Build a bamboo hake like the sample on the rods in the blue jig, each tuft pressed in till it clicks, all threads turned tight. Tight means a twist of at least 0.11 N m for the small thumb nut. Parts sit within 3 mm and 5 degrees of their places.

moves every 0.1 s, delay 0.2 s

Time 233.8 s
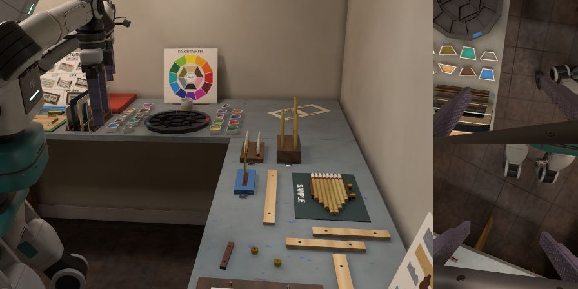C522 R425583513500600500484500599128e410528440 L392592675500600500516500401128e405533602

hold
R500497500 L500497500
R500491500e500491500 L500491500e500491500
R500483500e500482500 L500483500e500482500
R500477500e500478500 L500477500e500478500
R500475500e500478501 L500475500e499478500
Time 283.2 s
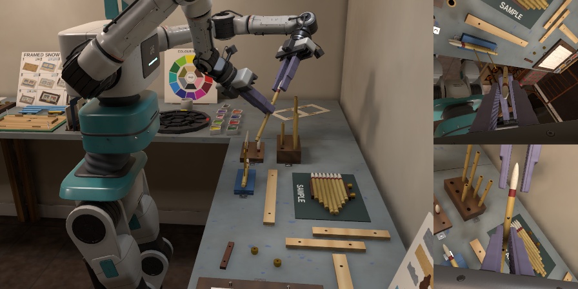C522 R539599566570567525558467426011e483501496 L547584578459567438558467426024e505543648

R487515492493492509500e492490502 L499515532508509490500
R486514495490489513500e490488504 L493531534511513486500
R485512497489488515500e493491503 L490538534511514484500
R486510499489487515500e498498500 L489540532511514484500
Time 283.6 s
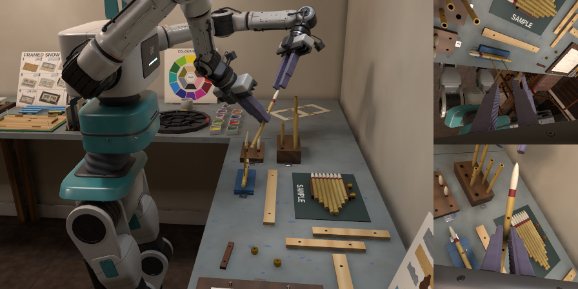C522 R535605562561575525568467434011e482501494 L548588591461577449546468417024e504541650

R487510499489486516500e509512490 L488542533512514484500
R485511498488485517500e518523485 L489543534513515483500
R484512497488484518500 L489542535513515483500
R483511497488485518500 L489542535513515483500e480502525
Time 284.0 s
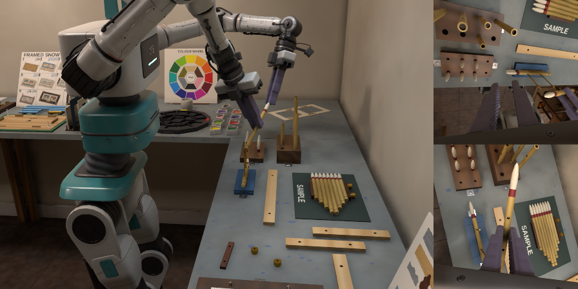C522 R529610561537591520586475455011e482501493 L542606605474592472519477405024e497541662

R484511497488486516500 L490543531511513484500e482503521
R485512497489486514500 L492543526509512487500e486508516
R489513498492490511500 L494546518507508491500
R494515498495494507500 L497547510504504495500
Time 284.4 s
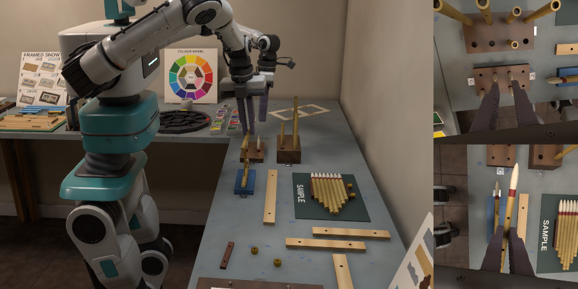C522 R522615560509599507597492479011e491512492 L537625619494600494494494400024e488542673

R498513499498497503500 L499543504
R500509499 L500536501
R500505499 L500525500
L500515500
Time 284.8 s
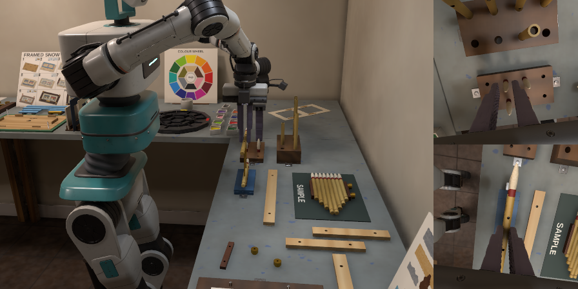C522 R519620559499600500599501487011e494519496 L536645623500600500488500401024e487549675

R500500500 L500506500
hold
L500500499
hold
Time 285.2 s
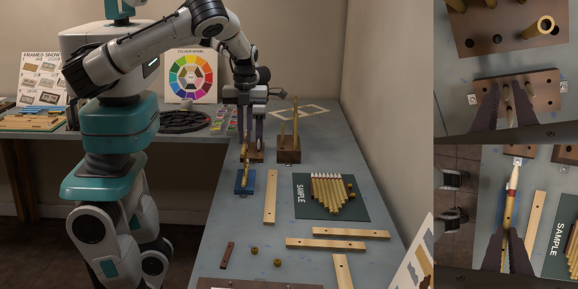C522 R519621559500600501599500487011e495520496 L536651623500600500488500401024e489552673

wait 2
R500501500 L500500500500500500476
R500502500
R500504500500499500500
R500507500
R500509500
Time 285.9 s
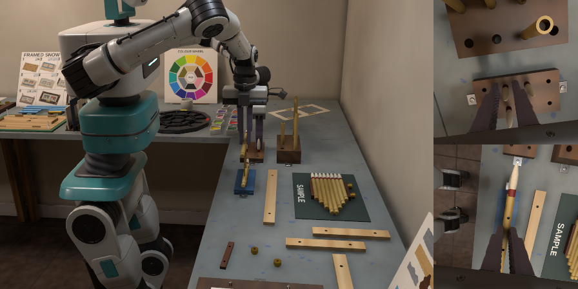C522 R519622559500600500599500487011e495520496 L536651623500600500488500401024e489552673

R500509500
R500507500
R501506500
hold
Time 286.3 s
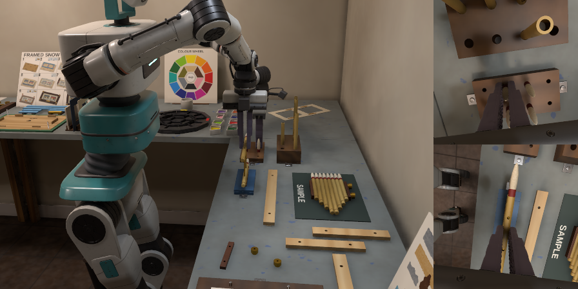C522 R519625559500600500599500488011e496522497 L536651623500600500488500401010e489552673

hold
hold
R499507500 L500495500
R499515500 L500489500
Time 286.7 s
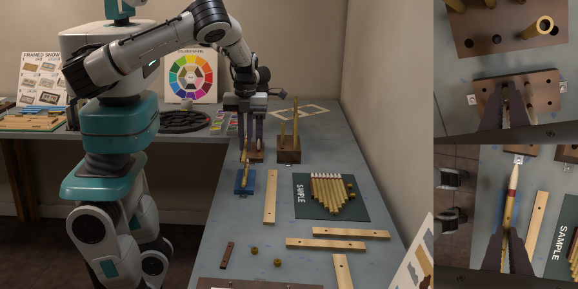C522 R519627559500600500599500488011e496523497 L536651623500600500488500401010e489552673

R500525500 L501478500
R500532500e506515509 L503467500
R500532500 L510459499
R500526500 L518455497
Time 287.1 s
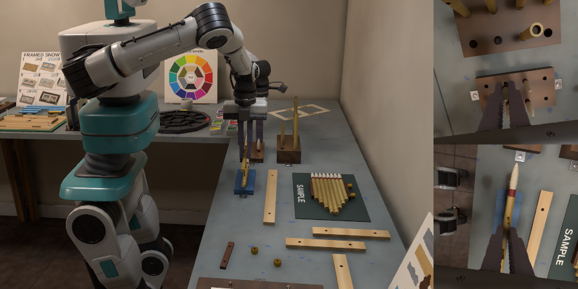C522 R519635559500600500599500488011e497526498 L536644623501600500488500401010e488551674

R500517500500500500500 L525455496
R500509499 L531457495e513483483
R500504500 L533458494e515482479
R500501500 L533458494e515483477
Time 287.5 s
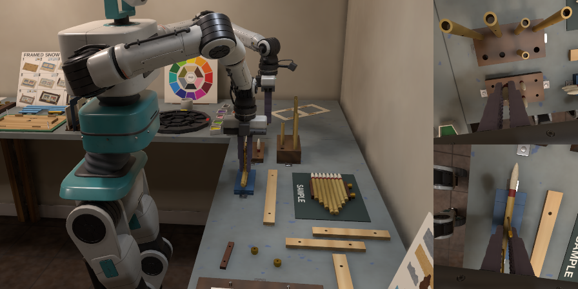C522 R519645559500600500599500488011e499532502 L545624622500600499488499401010e489544672

L533458495
L533460495
L528469495
L521481497
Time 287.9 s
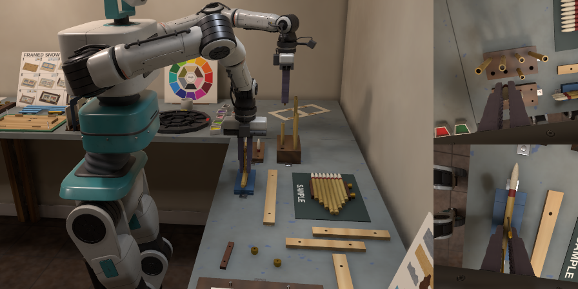C522 R519645559500600500599500488011e499533502 L560605620500600499488499401010e496536662

L513493499
L506502500
hold
hold
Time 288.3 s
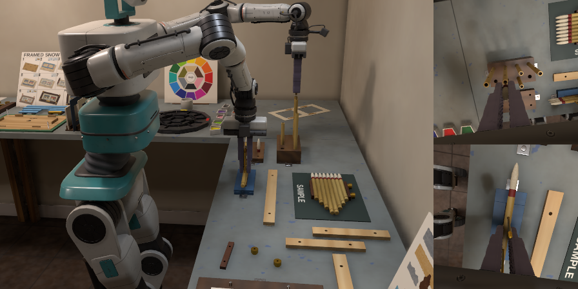C522 R519645559500600500599500488011e499533502 L568598619500600500488500401010e501534653

hold
R500500500500500500513 L500503500
L500506500
L500509500
L500510500
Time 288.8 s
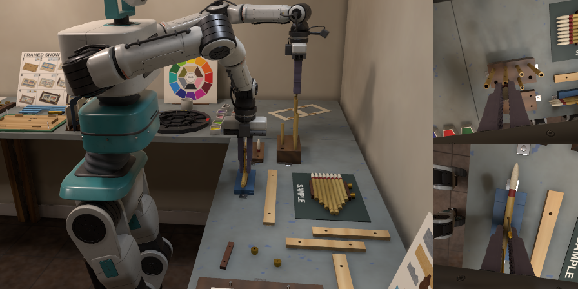C522 R519645559500600500599500488011e499533502 L568599619500600500488500401010e501534653

L499510500
L499510500
L500509500
L500510501
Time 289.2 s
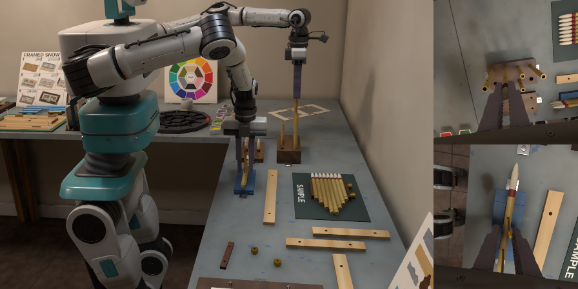C522 R519645559500600500599500488024e499533502 L568603619500600500488500401010e501536654

L500511501
hold
hold
hold
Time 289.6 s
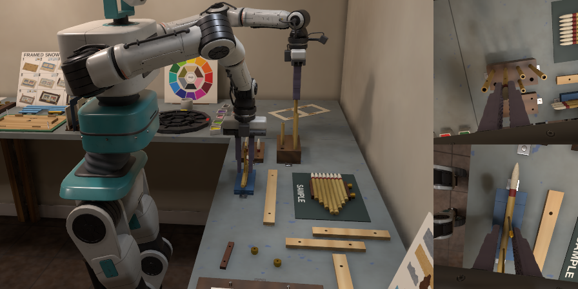C522 R519645559500600500599500488024e499533502 L568604619501600500488500401010e501537654

hold
R502501500
hold
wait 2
R501495501 L500501501
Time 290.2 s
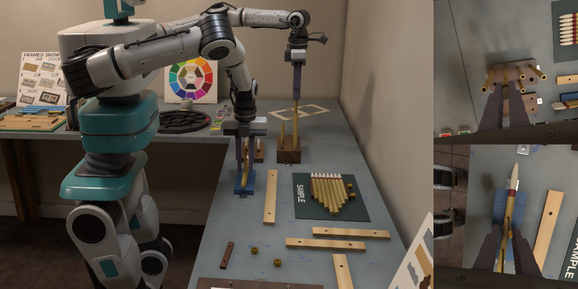C522 R519646559500600500599500488024e499533502 L568604619501600500488500401010e501537654

R501488501 L500492501
R500478500 L500480500
R500468500 L500470499
R500462500 L500464499
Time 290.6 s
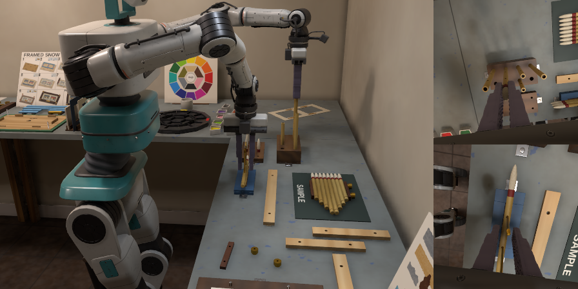C522 R519642559500600500599501488024e499532501 L568602620500600500488500401010e501536654

R500459500500501500500 L500460500
R501461501502503498500 L500453500e498478488
R503465502504505495500 L500448499e498475483
R505471503506507491500 L499447499
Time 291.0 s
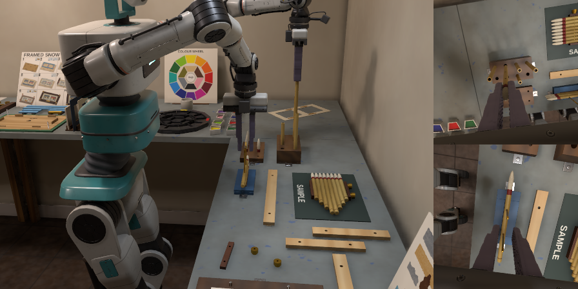C522 R520625559501600501599499487024e496523497 L568585619500600499488499401010e501530652

R507475503508510488500e483471489 L498452498500499501500
R508478504510512487500e480470492 L494467490497496505500
R509479504511513486500e478470496 L489485481494493509500
R509480503511513485500e476470501 L484507473491489513500
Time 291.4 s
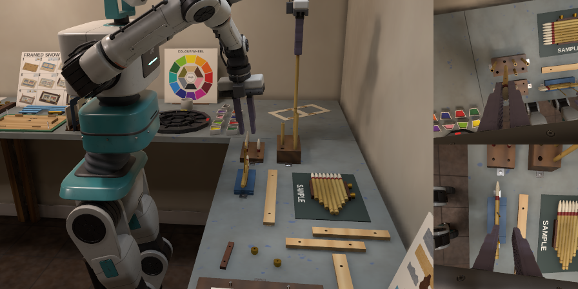C522 R522612560516598511595487473024e490511491 L567563618499600498489498401010e500520643

R509479504510513485500 L480523466488485517500
R508478504510513486500 L478528462486484519500
R508478503511513486500e479480509 L478528461486484519500
R507479502511513486500e491492499 L478528461486484518500
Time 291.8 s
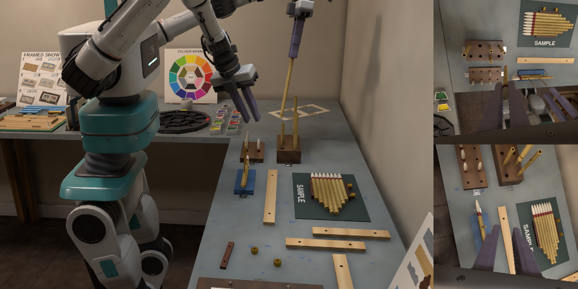C522 R526602562541589521584473452024e479497492 L560567605479596480510482402010e504523636

R509479502511513486500 L479527461486484518500
R512484503509512487500 L481525463487484518500
R513492505507509490500 L483523466488485517500
R515502505505506494500 L487517474490489513500
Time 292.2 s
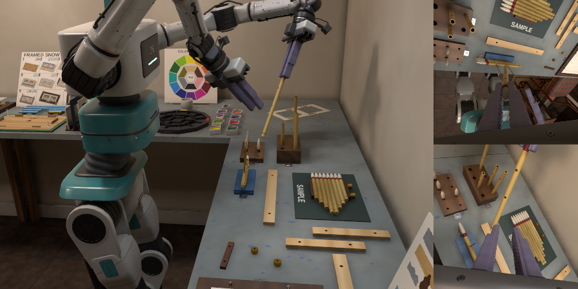C522 R529593563562574525566467432024e474492493 L551579587463581454540469414010e506535642

R518509505503503496500 L492511484493493508500
R517512505e513513508 L497505492497496503500
R514512504e510510508 L499502498
R510509502e507508504 L500500501500500500500
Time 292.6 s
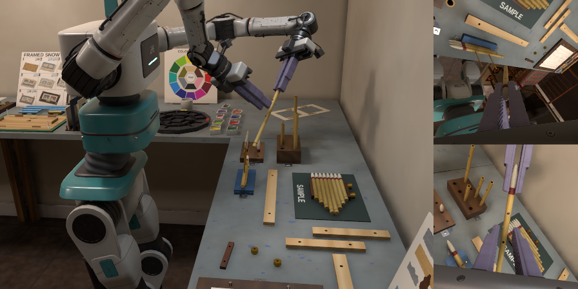C522 R536595566570567525558467425024e479497495 L546586577458567438558467425010e505546648

R505506502
R502502501
hold
hold
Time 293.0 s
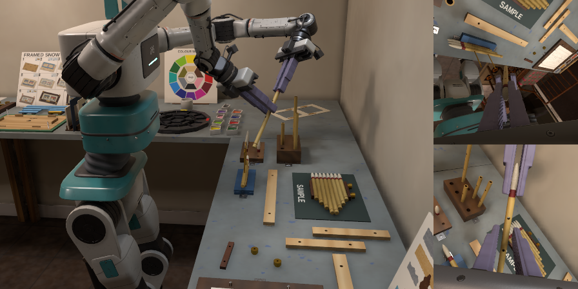C522 R540598567570567525558466426024e482500498 L546586577459567438558467426010e505546649

hold
hold
R499500499
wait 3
R500500500500500500476
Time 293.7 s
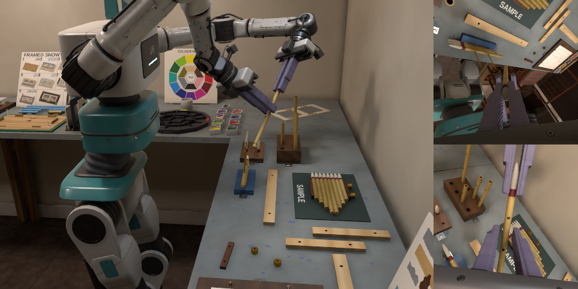C522 R540598567570567525558466426024e482500497 L546586577459567438558467426010e505546648

hold
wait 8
L500500500500500500514
hold
hold
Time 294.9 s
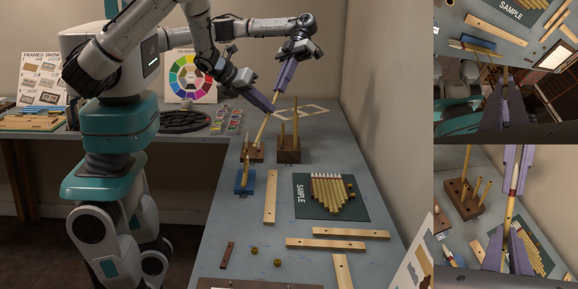C522 R540598567570567525558466426011e482500497 L546586577459567438558467426010e505546648

hold
hold
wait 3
R498503498 L503495504
R496506495500500501500 L506491510
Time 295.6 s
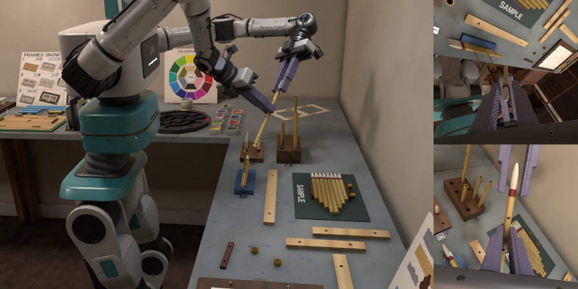C522 R540598567570567525558466426011e482500497 L546586577459567438558467426024e505546648

R493510492499498503500 L506491519502502498500
R489514491496496505500 L504497527504505495500e496489504
R487515492493492509500 L497511533506508491500
R486514495490489513500e490488503 L489524536508510488500
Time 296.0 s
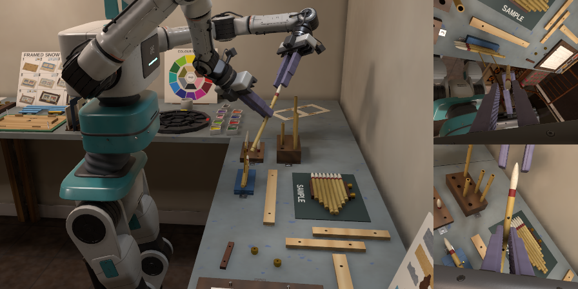C522 R538602564568569525560467427011e483501495 L548583583459569440555467424024e505545648

R486512497489488515500e490489505 L485531536509511487500
R487510498490487515500e496496503 L485532535510511487500
R487509499489486515500e508510490 L485534535510512487500
R485510498488486516500e519523483 L484536536510513486500
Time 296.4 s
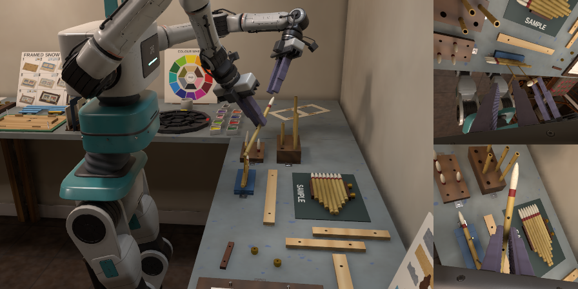C522 R532608561549584523577470444011e480498496 L543594599465582456537469412024e500543658

R483512497488485518500e521528487 L483537538511513486500
R483511497488484518500 L483536539511512486500
R484511496488485517500 L484535538511512486500
R486511496489487515500 L484535537511513486500
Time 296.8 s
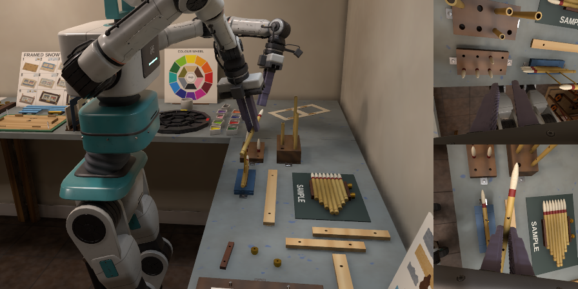C522 R525612560522596514593483467011e486505491 L535610615477595477514480403024e490544671

R489513498492490511500 L485537534509512487500
R493515499495493507500 L487539529508510489500
R497513499497496503500 L491542520506507492500
R500510498499499501500 L496544510503504496500e497510502
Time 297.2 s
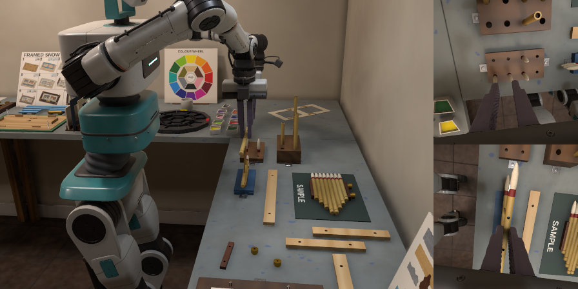C522 R520617559501600502599499485011e493516495 L528626631495600495493494400024e477548682

R500506499 L499542504e504509497
L500536501501500499500e506509496
L499526501e506505496
L500515500e503503498
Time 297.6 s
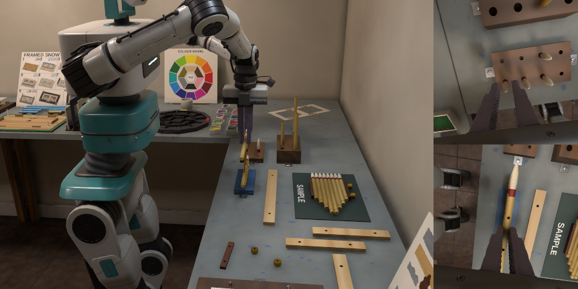C522 R519621559499600500599501487011e495519496 L526645635500600500487500401024e474553684

L501506500
hold
L500500500
hold
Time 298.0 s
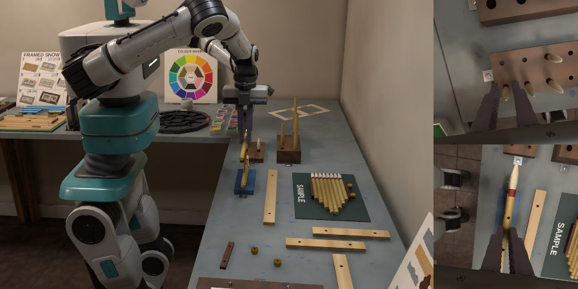C522 R519621559499600500599501487011e494519496 L526651635501600500488500401024e476555683

L500500500500500500476
R500501500
R500502500
R500504500
R500506501
R500507501
R501509500
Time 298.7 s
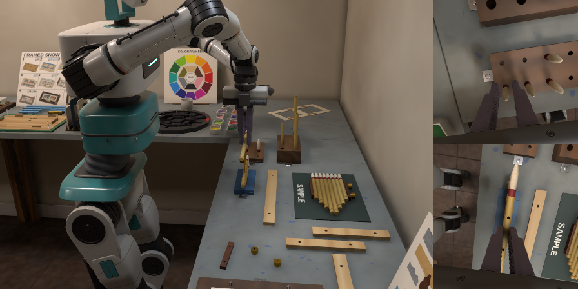C522 R519622559499600500599501487011e495520496 L526651635501600500488500401024e476555683

R501509499
R500507500
R500504500
hold
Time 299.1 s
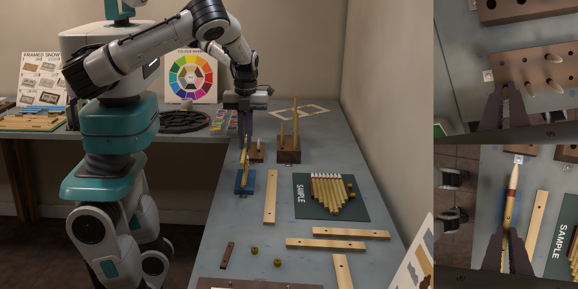C522 R519626559499600500599501487011e496522497 L526651635501600500488500401010e476555683

hold
R500510500 L500496500
R500521500 L500490500
R500530500e506513509 L501480500
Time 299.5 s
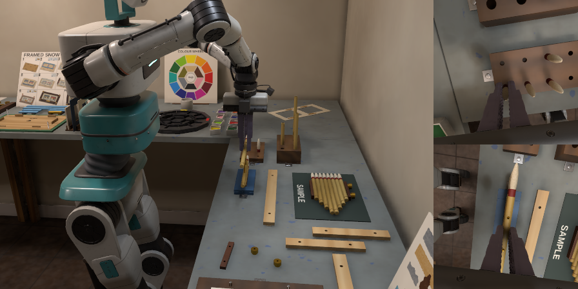C522 R519627559499600500599501487011e496522498 L526651635501600500488500401010e476555683

R500533500 L503470499
R500525500 L509462498
R500514500 L518459497500500501500
R500506500 L527460495
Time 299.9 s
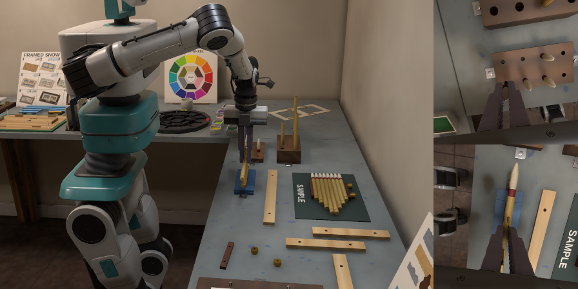C522 R519639559499600500599501487011e498528501 L527642635501600500488500401010e474552684

L534463494
L537465494
L537465494
L538465494
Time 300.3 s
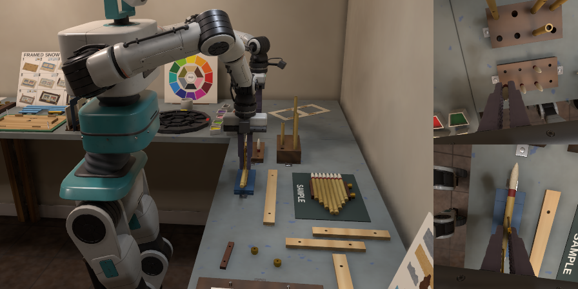C522 R519642559499600500599501487011e499531502 L538624633500600500488500401010e480547680

L538465494
L538465494
L536467494
L530476496
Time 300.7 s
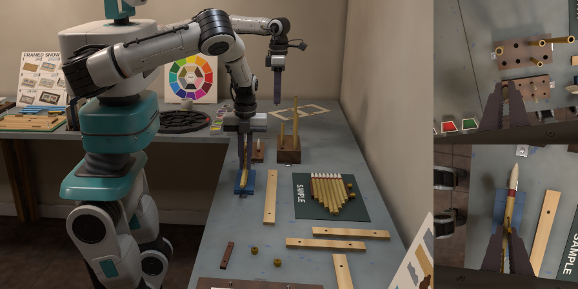C522 R519643559500600500599501487011e499531502 L555609631499600500487500401010e491542670

L522487497
L513497499
L506502500
L502503500
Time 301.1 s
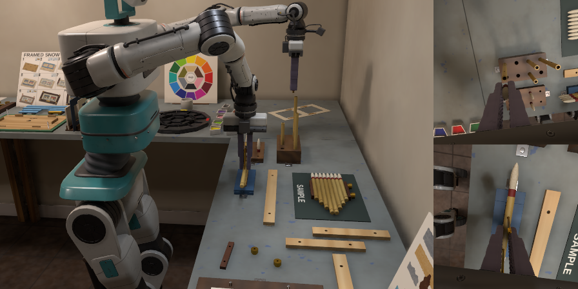C522 R519642559499600500599501487011e499531502 L568598629499600500487500401010e499538658

hold
hold
hold
R500500500500500500513 L500503501
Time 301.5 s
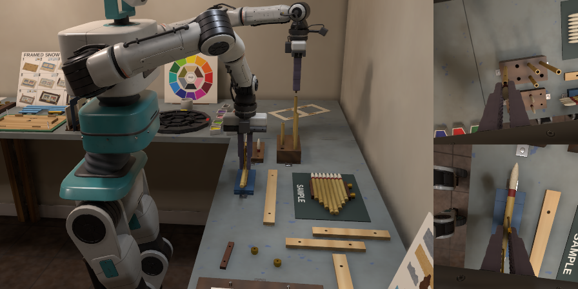C522 R519642559499600500599501487011e499531501 L569598629500600500488500401010e500538657

L500506501
L500509501
L500510501
L500510500
L500510500
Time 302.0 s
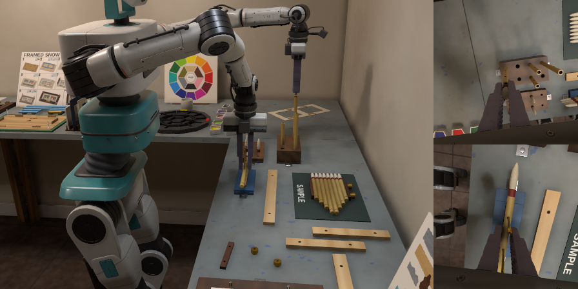C522 R519642559499600500599501487024e499531501 L569601629500600500488500401010e500539657

L500509500
L500510501
L500511501
hold
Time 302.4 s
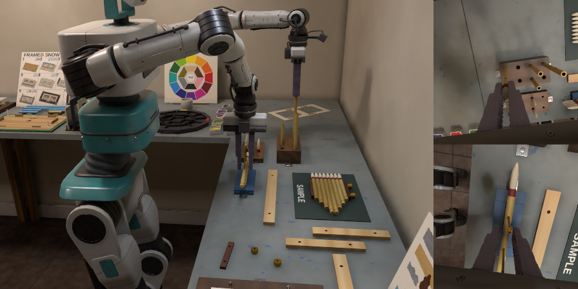C522 R519642559500600500599500487024e499531501 L569604629501600500488500401010e500541658

hold
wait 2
R502501501
hold
hold
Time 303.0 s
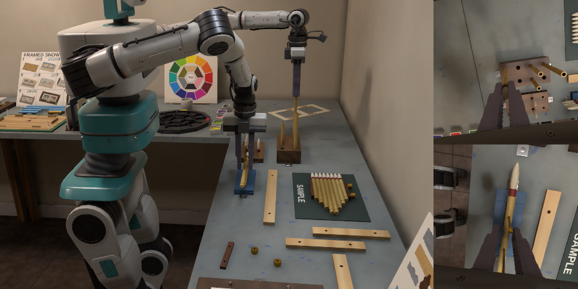C522 R519642559500600500599500487024e499531502 L569604629501600500488500401010e500541658

hold
R501495501 L500501501e499496500
R501489501 L500492501
R501479500 L500481500
R500469499 L499471499
